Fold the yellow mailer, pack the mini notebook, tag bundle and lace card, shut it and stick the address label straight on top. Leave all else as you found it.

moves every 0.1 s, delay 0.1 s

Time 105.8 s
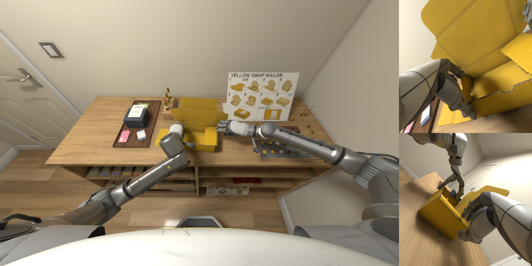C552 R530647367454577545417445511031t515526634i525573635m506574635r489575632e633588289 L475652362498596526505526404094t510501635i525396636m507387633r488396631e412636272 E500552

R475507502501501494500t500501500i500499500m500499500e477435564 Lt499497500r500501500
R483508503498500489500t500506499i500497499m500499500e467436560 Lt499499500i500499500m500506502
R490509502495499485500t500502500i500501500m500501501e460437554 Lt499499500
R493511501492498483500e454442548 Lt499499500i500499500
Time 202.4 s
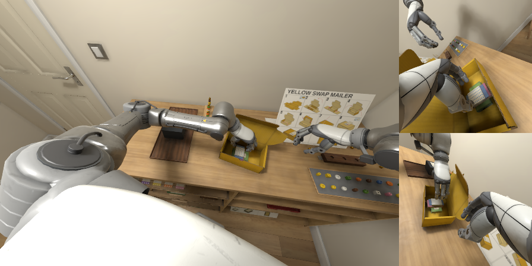C552 R605616323484599505458488590028t515529634i525573636m507573636r489573631e652560215 L549637340508599511405505530043t514479634i525420635m507419635r489418632e433593349 E526552

R492498504494516506500 L454468511t501497500i500504500m500505500r500506500
R492499504495516506500 L458474512498498500500t500497500i500504500m500504500r500505500
R493499503495517506500 L466478513497494500500t500497500
R495499503494517507500 L478485511495489500500
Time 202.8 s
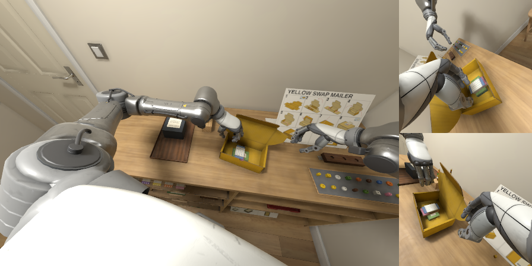C552 R602615325475597502482493598028t515529634i525573636m507573636r489573631e652564216 L532625345509599509404506526031t515473634i525427635m507426635r489427632e417582349 E526552

R496498503494516507500 L488490509493485500500t501489498i499507499m500504499
R496498504494516507500 L493493509491483500500t500499500i499500500m500501500
R497498506495516506500 L494494509491482500500i500499500
R497495512495517506500 L494494509492482500500
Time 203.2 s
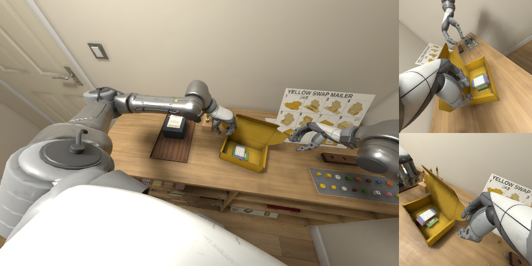C552 R601615327467594500503501600028t515529634i525573636m507573636r489573631e651567218 L529622348508600500400508506023t516468634i524429635m507429635r489427632e413581348 E526552

R498492519494516506500 L494493509493482499500m500499500
R501490526494516506500 L494494510492483499500
R503493529494515506500 L494494510492483499500
R498505528496511504500 L494494510492482500500
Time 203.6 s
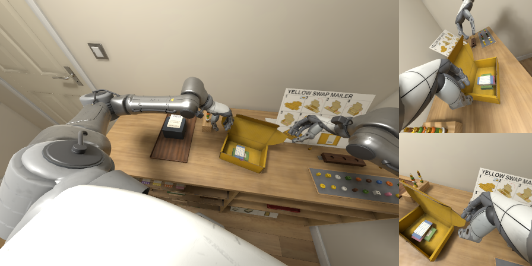C552 R601612337457590501529512595028t515529634i525573636m507573636r489573631e649571229 L526620353510599489403507475027t515471634i525428635m507427635r489427632e409583345 E526552

R491519523498507502500 L494493509492482500500
R486526513 L494494508492483499500
R487524503 L495494508493483499500
R492515498 L496494508493483500500
